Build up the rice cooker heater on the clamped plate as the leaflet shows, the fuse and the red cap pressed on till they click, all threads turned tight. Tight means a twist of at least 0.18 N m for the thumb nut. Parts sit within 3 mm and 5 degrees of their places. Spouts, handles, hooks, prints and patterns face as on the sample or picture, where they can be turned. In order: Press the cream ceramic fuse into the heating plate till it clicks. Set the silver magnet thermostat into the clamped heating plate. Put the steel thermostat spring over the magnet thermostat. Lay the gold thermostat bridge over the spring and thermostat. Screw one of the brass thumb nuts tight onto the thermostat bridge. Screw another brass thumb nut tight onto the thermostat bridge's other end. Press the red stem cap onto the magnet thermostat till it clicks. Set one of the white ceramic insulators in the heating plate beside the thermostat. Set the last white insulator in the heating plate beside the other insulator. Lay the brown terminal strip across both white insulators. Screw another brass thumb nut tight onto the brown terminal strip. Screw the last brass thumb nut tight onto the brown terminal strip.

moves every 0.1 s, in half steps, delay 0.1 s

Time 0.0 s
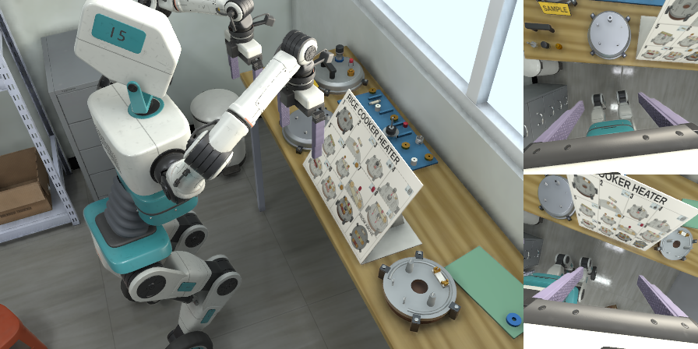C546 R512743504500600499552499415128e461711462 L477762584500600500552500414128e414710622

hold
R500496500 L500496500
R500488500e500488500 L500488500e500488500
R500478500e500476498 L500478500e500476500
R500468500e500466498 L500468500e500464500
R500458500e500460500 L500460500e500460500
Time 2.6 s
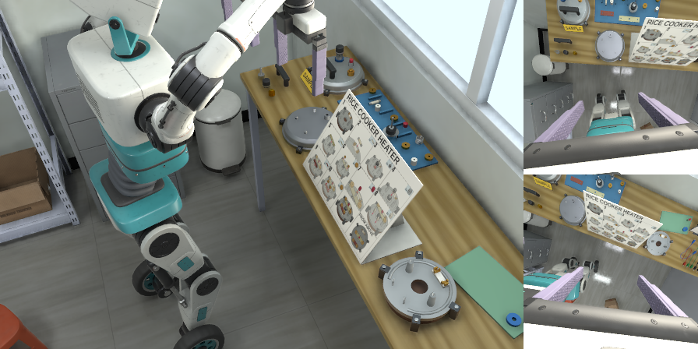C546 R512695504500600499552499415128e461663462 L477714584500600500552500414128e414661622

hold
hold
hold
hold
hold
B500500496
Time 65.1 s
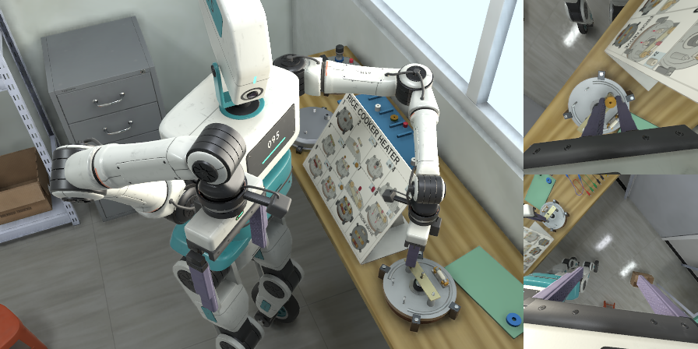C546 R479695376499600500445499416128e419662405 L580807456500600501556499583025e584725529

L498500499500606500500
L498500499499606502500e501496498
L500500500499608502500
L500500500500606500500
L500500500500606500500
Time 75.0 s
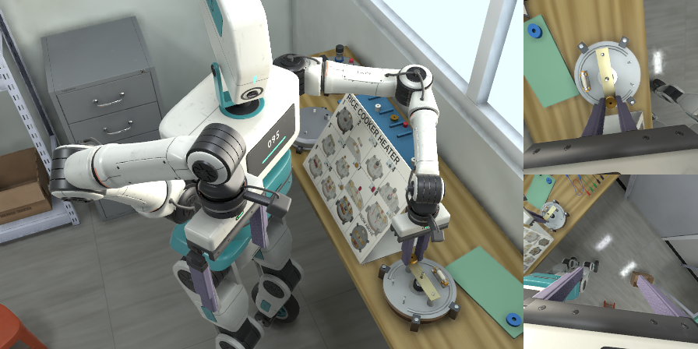C546 R479695376499600500445499416128e419662405 L579808456500600500405500470039e584726530

L502500501500492500500
L502500501500454500500e501490498
L502500501500412500500
L501500498500392500500
L500500500500388500500
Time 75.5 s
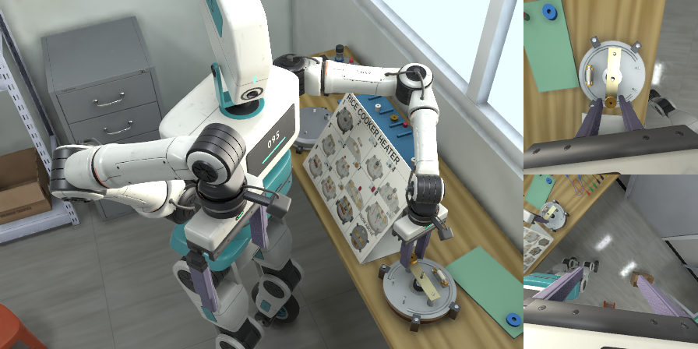C546 R479695376499600500445499416128e419662405 L579808456500600500427500432039e584725529

L500500500500388500500
L500500500500388500500
L500500500500388500500
L498500499500388500500
L500500500500388500500
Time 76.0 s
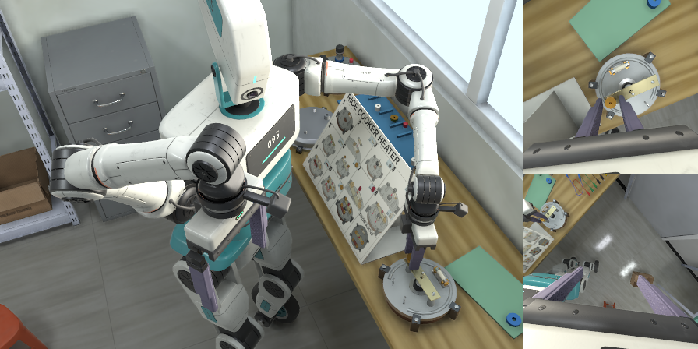C546 R479695376499600500445499416128e419662405 L579808456500600500524500403039e584725529

L500500500500388500500e501492498
L500500500498388499500
L500500500498388499500
L499500502500388500500
L500500500500388500500
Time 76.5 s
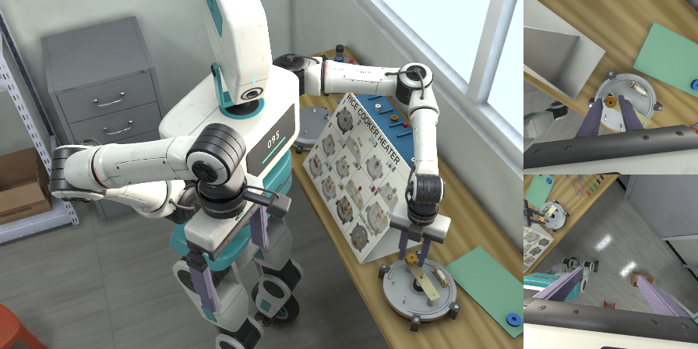C546 R479695376499600500445499416128e419662405 L579808456500600500596500473039e584724530

L500500500500388500500
L500500500500388500500
L500500500500388500500
L500500500500388500500e501494498
L500500500500388500500
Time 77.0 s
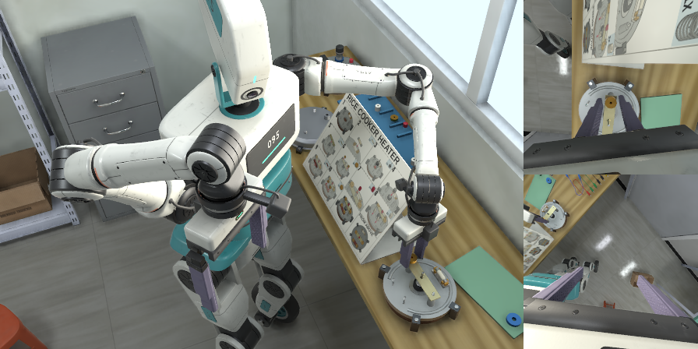C546 R479695376499600500445499416128e419662405 L579808456500600500571500571039e584724530

L500500500500388500500
L500500500500388500500
L500500500500388500500
L500500500500388500500
L500500500500388500500
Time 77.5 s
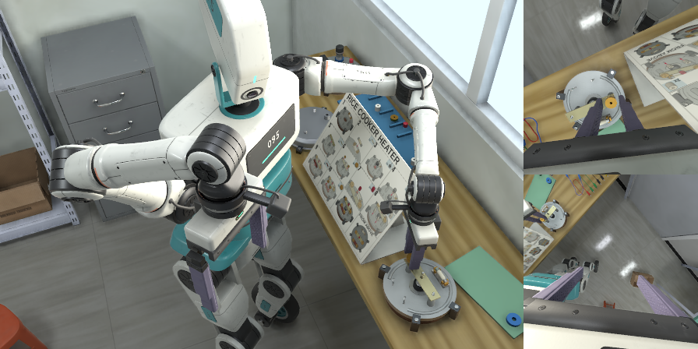C546 R479695376499600500445499416128e419662405 L579808456500600500473500596039e584725530

L500500500500388500500e501494498
L500500500500396500500
L500500500500434500500
hold
L500500500
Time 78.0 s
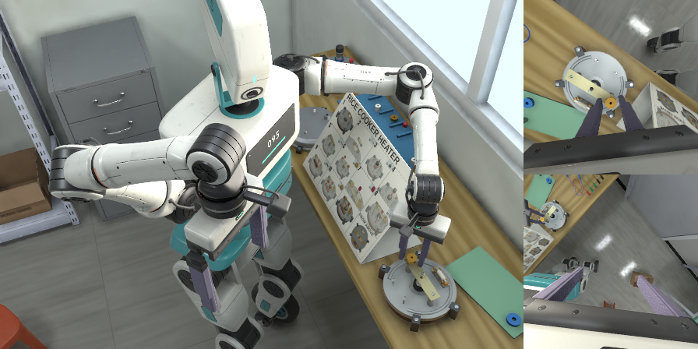C546 R479695376499600500445499416128e419662405 L579808456500600500411500546039e584724530

hold
L500500500500500500481
hold
hold
hold
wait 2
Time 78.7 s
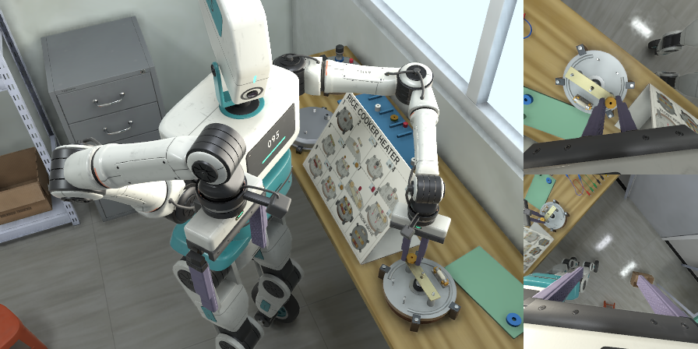C546 R479695376499600500445499416128e419662405 L579808456500600500411500546025e584724530

L500500500500508500500
L500500500500544500494
L500500500500584500500
L500500500500602500500
L500500500500604500500
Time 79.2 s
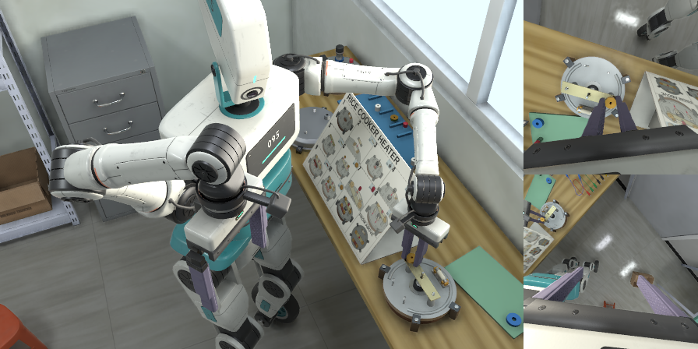C546 R479695376499600500445499416128e419662405 L579808456500600500446500584025e584725530

L500500500500606500500
L500500500500606500500
L500500500500606500500e501494496
L501500498500606500500
L501500498500606500500
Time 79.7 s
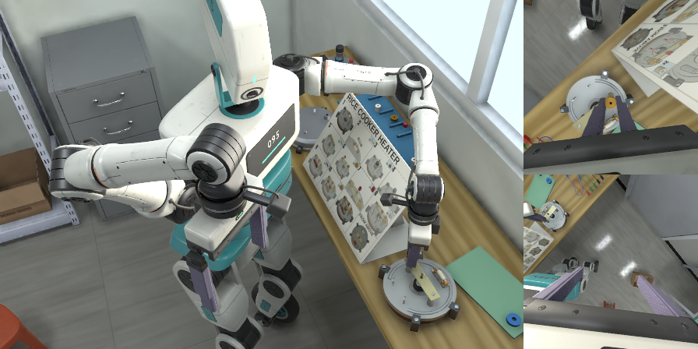C546 R479695376499600500445499416128e419662405 L579808456500600500542500591025e584724530

L501500498500606500500
L501500498500606500500
L501500498500604500500
L499500497500604500500
L499500497500606500500
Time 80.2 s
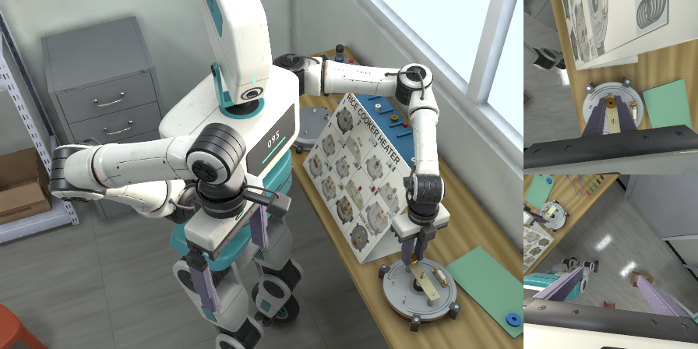C546 R479695376499600500445499416128e419662405 L579808456500600500599500515025e584725530

L499500497500606500500
L499500497500606500500e499496496
L499500497500606500500
L499500497500606500500
L499500497500606500500
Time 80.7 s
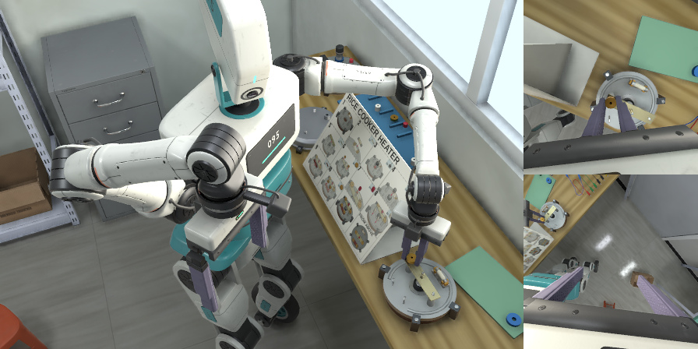C546 R479695376499600500445499416128e419662405 L580808456500600500566500425025e584725530

L499500497500606500500
L498500499500606500500
L498500499500606500500
L498500499500606500500e501492498
L498500499500606500500
